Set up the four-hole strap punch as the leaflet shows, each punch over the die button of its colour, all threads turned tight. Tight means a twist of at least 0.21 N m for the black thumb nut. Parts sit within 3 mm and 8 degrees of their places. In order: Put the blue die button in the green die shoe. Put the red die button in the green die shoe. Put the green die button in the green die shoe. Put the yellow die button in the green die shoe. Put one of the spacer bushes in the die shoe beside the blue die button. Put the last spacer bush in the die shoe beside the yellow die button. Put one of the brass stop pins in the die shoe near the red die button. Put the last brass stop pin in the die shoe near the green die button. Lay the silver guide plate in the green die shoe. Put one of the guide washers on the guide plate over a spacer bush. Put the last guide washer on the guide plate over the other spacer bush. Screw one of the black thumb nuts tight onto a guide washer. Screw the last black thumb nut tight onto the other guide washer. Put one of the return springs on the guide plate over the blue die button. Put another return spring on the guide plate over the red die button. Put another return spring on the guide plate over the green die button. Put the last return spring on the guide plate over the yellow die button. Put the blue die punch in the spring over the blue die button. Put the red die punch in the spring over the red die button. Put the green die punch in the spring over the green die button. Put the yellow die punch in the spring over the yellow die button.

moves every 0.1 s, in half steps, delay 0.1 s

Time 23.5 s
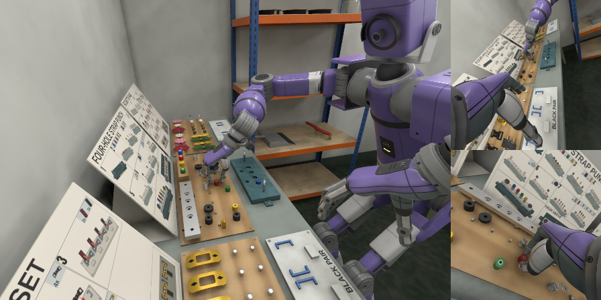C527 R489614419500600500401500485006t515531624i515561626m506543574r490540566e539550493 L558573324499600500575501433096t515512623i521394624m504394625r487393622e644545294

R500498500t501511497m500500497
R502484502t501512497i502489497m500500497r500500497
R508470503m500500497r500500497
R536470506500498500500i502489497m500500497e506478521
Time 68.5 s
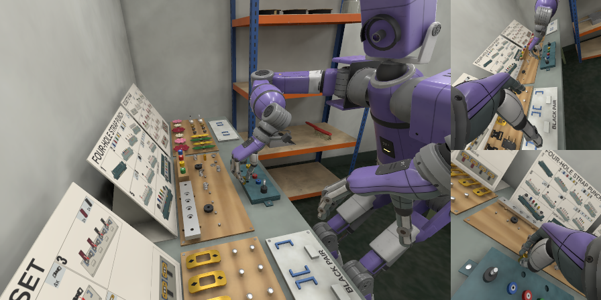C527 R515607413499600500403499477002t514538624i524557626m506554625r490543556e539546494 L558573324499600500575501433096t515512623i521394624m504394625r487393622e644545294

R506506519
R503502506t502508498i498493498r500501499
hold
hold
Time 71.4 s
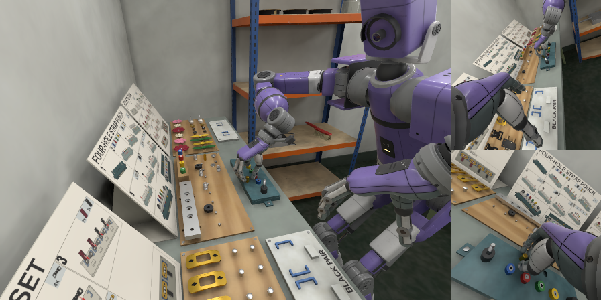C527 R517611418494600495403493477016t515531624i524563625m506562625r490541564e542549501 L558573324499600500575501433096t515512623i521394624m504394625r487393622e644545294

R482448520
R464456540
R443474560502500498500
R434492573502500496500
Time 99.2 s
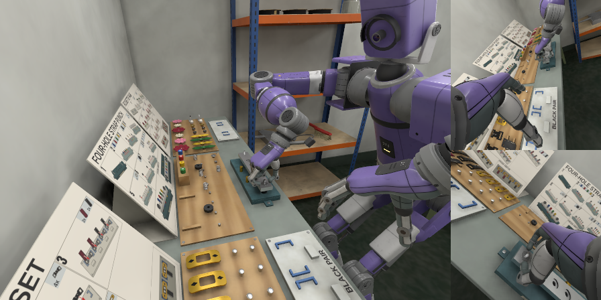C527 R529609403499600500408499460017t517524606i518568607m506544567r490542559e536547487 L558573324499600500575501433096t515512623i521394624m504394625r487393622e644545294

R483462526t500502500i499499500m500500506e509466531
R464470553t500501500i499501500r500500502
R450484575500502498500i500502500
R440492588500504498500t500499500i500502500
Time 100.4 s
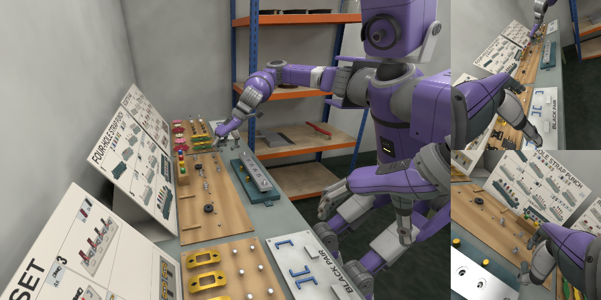C527 R498602451500600500405500470017t517524606i517569607m506544574r490540566e558540522 L558573324499600500575501433096t515512623i521394624m504394625r487393622e644545294

R443504586500508500500
R450512577500506500500
R464524553500506500500
R481532528502508500500
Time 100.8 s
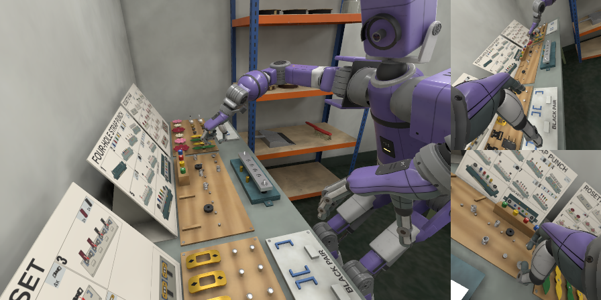C527 R487603467501600499403500474017t517524606i517569607m506544574r490540566e563541527 L558573324499600500575501433096t515512623i521394624m504394625r487393622e644545294

R493524509
R498508502
hold
hold
hold
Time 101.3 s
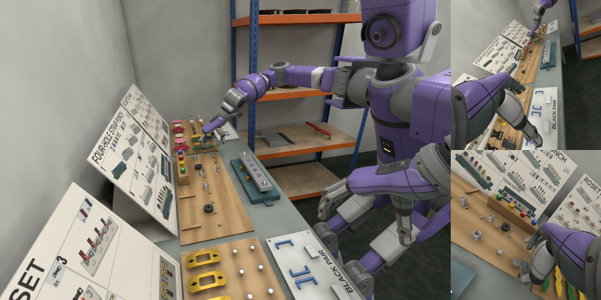C527 R484607471501600500403501477017t517524606i517569607m506544574r490540566e562543527 L558573324499600500575501433096t515512623i521394624m504394625r487393622e644545294

hold
hold
R500500498
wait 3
R500512500
R500528500
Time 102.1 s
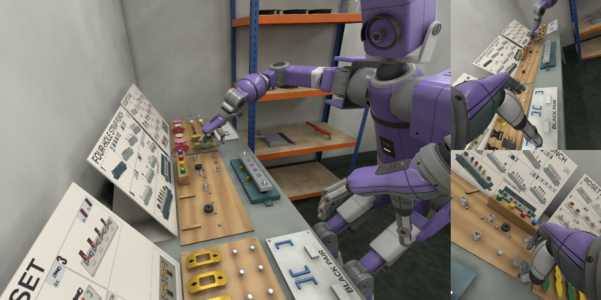C527 R484607471501600500403501477017t517524606i517569607m506544574r490540566e562543527 L558573324499600500575501433096t515512623i521394624m504394625r487393622e644545294

R500540500498500502500
R498546498
R498538498
R500526500
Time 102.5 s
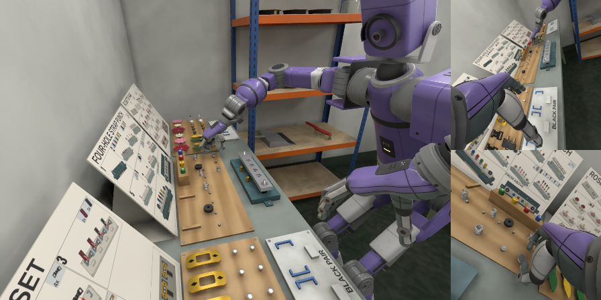C527 R484615471500600499403500477017t517524606i517569607m506544574r490540566e561545526 L558573324499600500575501433096t515512623i521394624m504394625r487393622e644545294

R500512500
hold
R500500500
Rt500503500i500498500
Rt500505500i500495500
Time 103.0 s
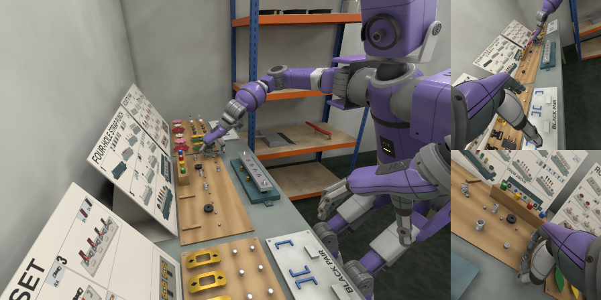C527 R484618471500600499403500477017t517524606i517569607m506544574r490540566e561546525 L558573324499600500575501433096t515512623i521394624m504394625r487393622e644545294

hold
Ri501495501
Ri501495500
Rt501501500i501495500
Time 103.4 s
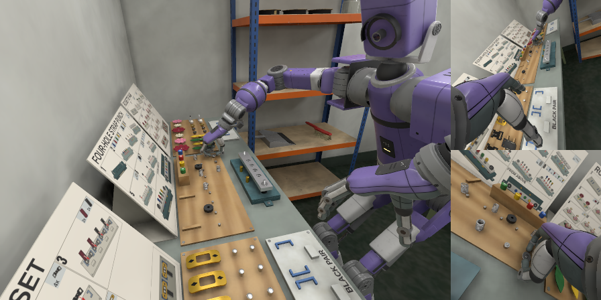C527 R484618471500600499403500477009t517529606i518564608m506544574r490540566e561546525 L558573324499600500575501433096t515512623i521394624m504394625r487393622e644545294

Rt500502500i500495500
Rt500500499i500499499
Rt500502498i500497497m500500498r500500498
Rt501504498i501495497m500500497r500500497
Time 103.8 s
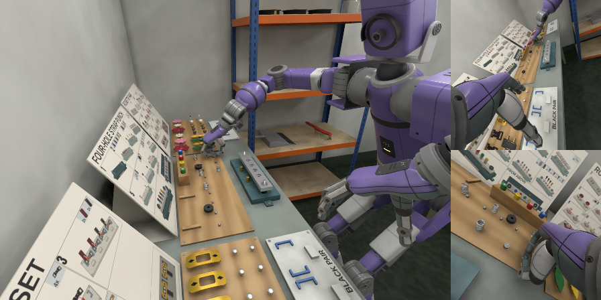C527 R484618471500600499403500477008t517529606i518561608m506544574r490540566e561546525 L558573324499600500575501433096t515512623i521394624m504394625r487393622e644545294

Rt500502499i500497499m500500497
R500494500t500500499i501498499m500500497r500500497
R500486500m500500497r500500497
R500476500m500500497
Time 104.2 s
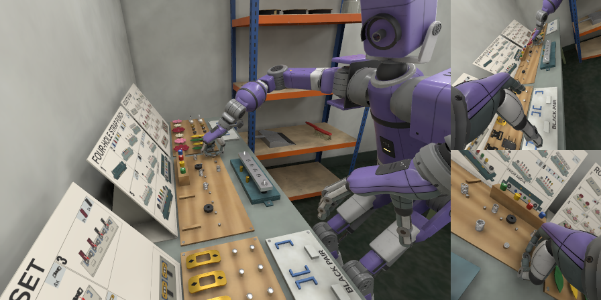C527 R484618471500600499403500477008t518530606i518562608m506544570r490540562e561546525 L558573324499600500575501433096t515512623i521394624m504394625r487393622e644545294

R502464498t500502500i500497499m500500497r500501498e504480504
R513448493
R526438487
R551448475
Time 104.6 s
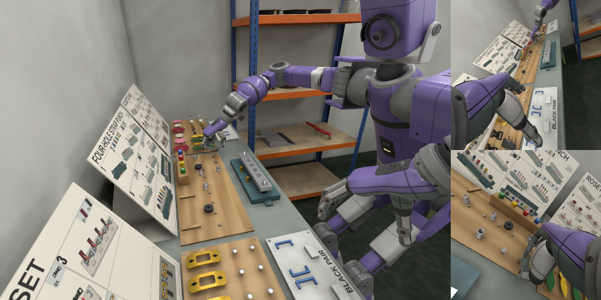C527 R486608470499600499403499477007t518530607i518562608m506544567r490541560e562543527 L558573324500600500575501433096t515512623i521394624m504394625r487393622e644545294

R572466465
R585484459i501496498
R587496457i501495498r500501499
R583502460t499503498m500501498r500501498
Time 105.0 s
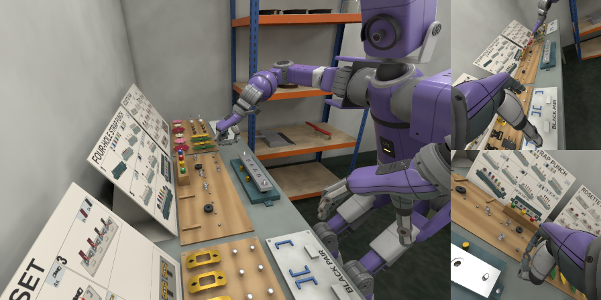C527 R502602462499600499403499477007t518530607i518562608m506544567r490541560e567542530 L558573324499600500575501433096t515512623i521394624m504394625r487393622e644545294

R572502463i501494497r500501497
R553506473t499504498i501493497m500500497
R536510482m500500498r500501498
R517508492
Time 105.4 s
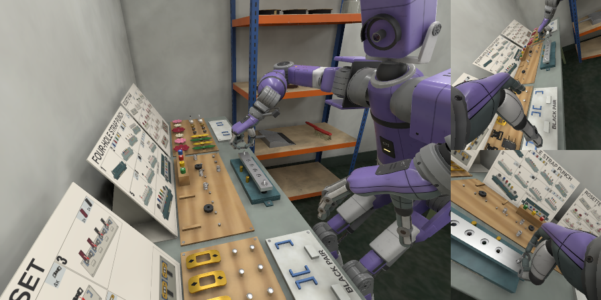C527 R515603455499600499403499477007t518531607i518562608m506544564r490543557e568543531 L558573324499600500575501433096t515512623i521394624m504394625r487393622e644545294

Rt500501499i501495498
Ri501496498m500500501r500499501
Rm500500502r500499502
hold
R498502500502500500500m500500502r500499502
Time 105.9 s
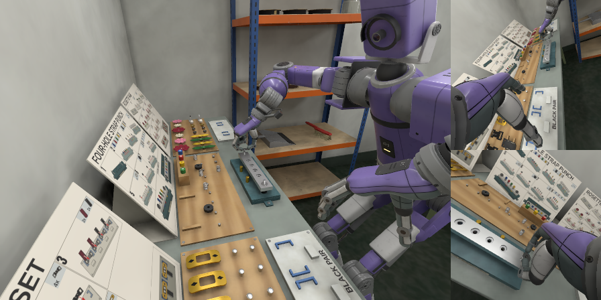C527 R517604454500600499403500477008t518530607i518561608m506544565r490542558e568543531 L558573324499600500575501433096t515512623i521394624m504394625r487393622e644545294

R498504498504500502500
R498506498506500505500
R498506500506500505500
R500508500
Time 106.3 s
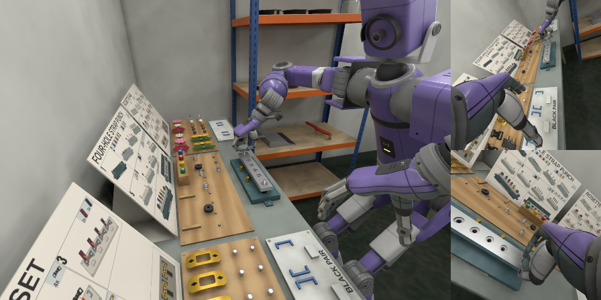C527 R516605454498600502403498477008t518530607i518561608m506544566r490541559e566543530 L558573324499600500575501433096t515512623i521394624m504394625r487393622e644545294

R500512500
R500512500
R500512500e498496500
R500512500
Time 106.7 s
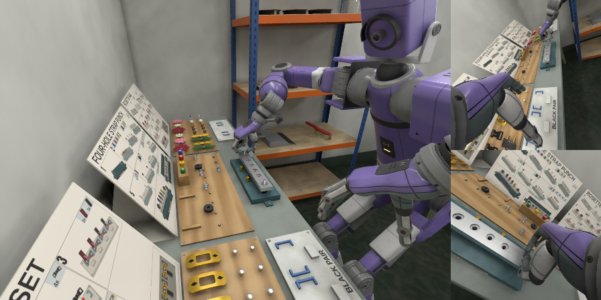C527 R516607454497600503403498477008t518530607i518561608m506544566r490541559e566544529 L558573324499600500575501433096t515512623i521394624m504394625r487393622e644545294

R500512500
R500510500
R500506500
hold
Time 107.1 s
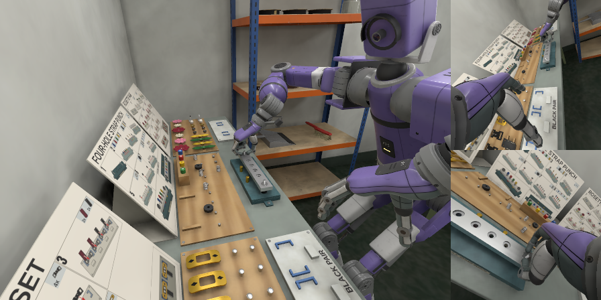C527 R516609454497600503403498477008t518530607i518561608m506544566r490541559e565544529 L558573324499600500575501433096t515512623i521394624m504394625r487393622e644545294

Rt499502498
Ri501495497
Rt499502499i500496498r500501499
Rt500501500i500498500r500500499
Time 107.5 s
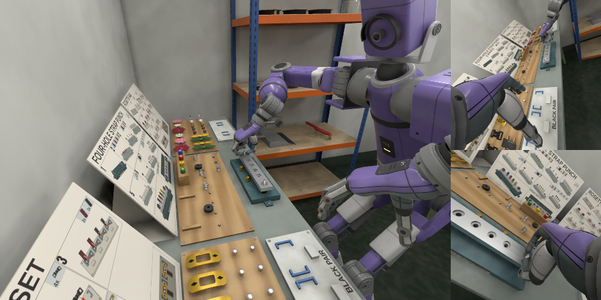C527 R516609454497600503403498477008t518530607i518562608m506544566r490541559e565544529 L558573324499600500575501433096t515512623i521394624m504394625r487393622e644545294

R500502500t500499500i500500501r500499500
Rt500498500i500501500r500499501
Rt500497500i500502500
Rt500497501i500504500
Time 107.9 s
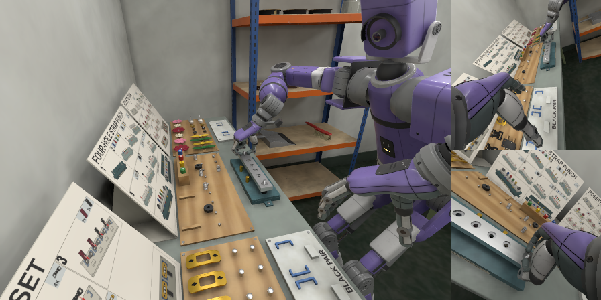C527 R516609454497600503403498477009t517529607i518562608m506544566r490541559e565544529 L558573324499600500575501433096t515512623i521394624m504394625r487393622e644545294

Rt500494501i499507500m500500501
Ri499507500m500499504r500500503
Rt500495500i499506500m500499505r500499505
Rm500500505r500499505
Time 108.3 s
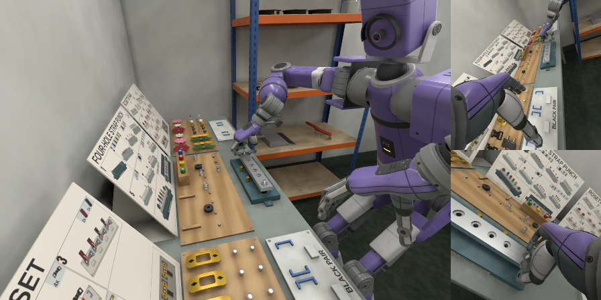C527 R516609454497600503403498477016t517525607i517568607m506544569r490541561e565544529 L558573324499600500575501433096t515512623i521394624m504394625r487393622e644545294

R500500500t499500500i500501500m500500505r500500504
R500486500t500502500i500498500m500500503
R498470498t500505499i501495499m500500499r500500499
R497452492t501507498i501493498m500500497r500500497
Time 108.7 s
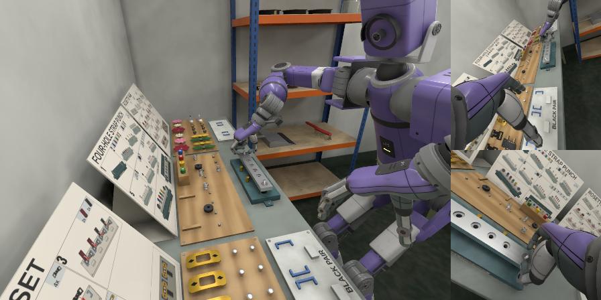C527 R516607454497600503403498477017t517525606i517569607m506544574r490540566e565544529 L558573324499600500575501433096t515512623i521394624m504394625r487393622e644545294

R494440483t500501500i500500501m500500501r500500501
R488454477t500498501
R487476472i499503501
R490492479
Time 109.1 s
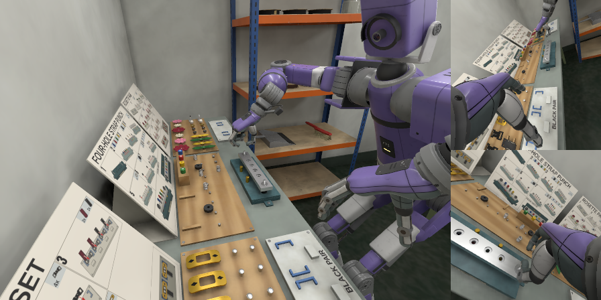C527 R514597450497600503403498477014t517527606i517567608m506543574r490540566e563540527 L558573324499600500575501433096t515512623i521394624m504394625r487393622e644545294

hold
hold
hold
hold
hold
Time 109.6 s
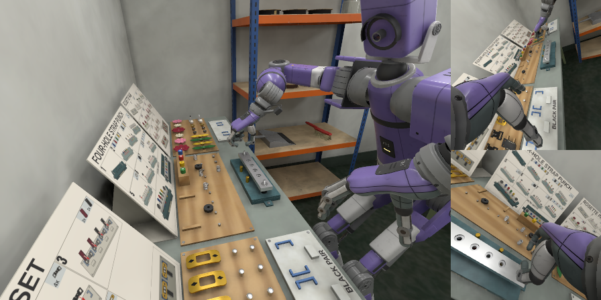C527 R514597448497600503403498477015t517526607i517568608m506544574r490540566e561540525 L558573324499600500575501433096t515512623i521394624m504394625r487393622e644545294

Rt500498503i500503505m500500503
Rt501491512i500514514m499500517
Rt500476517i502528517m498519540
Rt498471514i503531511m499550546
Rt498474506i505520504m501560532
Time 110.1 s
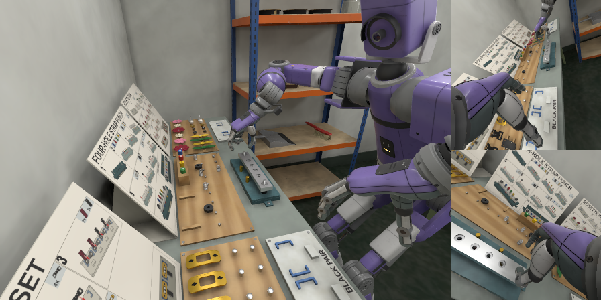C527 R514597448497600503403498477045t518510622i517590625m505550604r490540566e561540525 L558573324499600500575501433096t515512623i521394624m504394625r487393622e644545294

Rt499483499i505507500m502545511
Rt499492498i504504499
Rm500507499
hold
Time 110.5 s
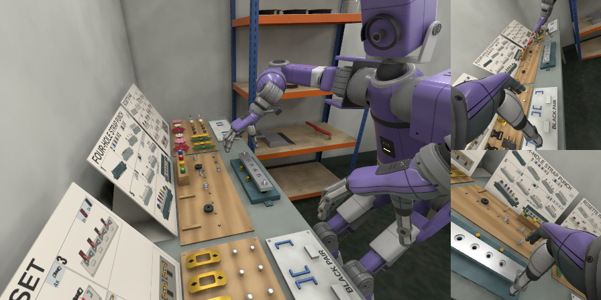C527 R514597448497600503403498477096t516489623i523605625m506605626r490540566e561540525 L558573324499600500575501433096t515512623i521394624m504394625r487393622e644545294

Rm500501500
Rt500507502i500498501m500498500
R497500492t500513501i500492501m500492500
R492502483t500516501i500489501m500488500
R487502470t500512500i500488500m500488500
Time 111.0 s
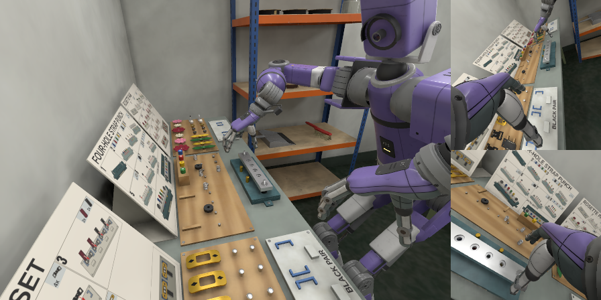C527 R514597448497600503403498477096t515491624i524605625m506605625r490540566e560540525 L558573324499600500575501433096t515512623i521394624m504394625r487393622e644545294

R482504462500500498500t500510500i500489500m500488500
R479504452t500512500i500489500m500488500e459492453
R474506443498500500500t500514500i500488500m500488500e457492449
R471506435t500511500i500489500m500488500
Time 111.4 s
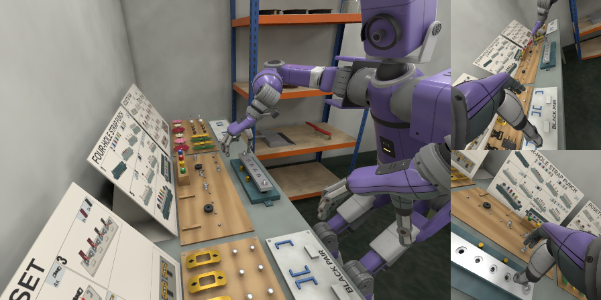C527 R510598440498600503403499477063t515509625i524587626m506588625r490540566e553539517 L558573324499600500575500433096t515512623i521394624m504394625r487393622e644545294

R473506435t500503500i500490500m500489500
R471506433t500502500i500495500m500495500
R471506435498500500500t500499500i500499500m500499500
R471506435t500506499i500498499m500498499r500500499
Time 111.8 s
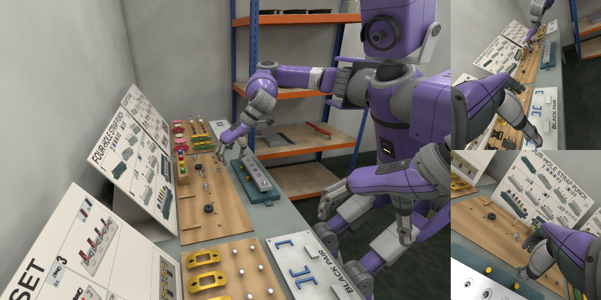C527 R503599426498600503403499477041t515518625i524575626m506574625r490540566e543539504 L558573324499600500575500433096t515512623i521394624m504394625r487393622e644545294

R471506433t500499500i500499500m500499500r500499500
R471506435t500504500i500497500m500497500r500500499
R471506433498500500500t500499500i500499500m500500501r500500501
R471506433
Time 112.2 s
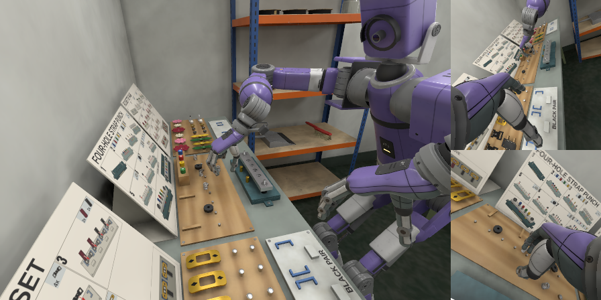C527 R497600412499600502403499477038t515520624i524574625m506573625r490540566e537540490 L558573324499600500575500433096t515512623i521394624m504394625r487393622e644545294

R471506433
R471506435500498500500i500501500
R472506439
R475506447498500500500r500500499
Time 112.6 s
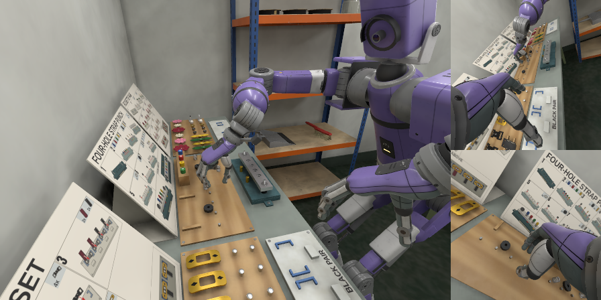C527 R490602397500600501403500477038t515520624i524573625m506573626r490540567e534542475 L558573324500600500575500433096t515512623i521394624m504394625r487393622e644545294

R479506454
R484504464498500500500
R489502475
R495500487
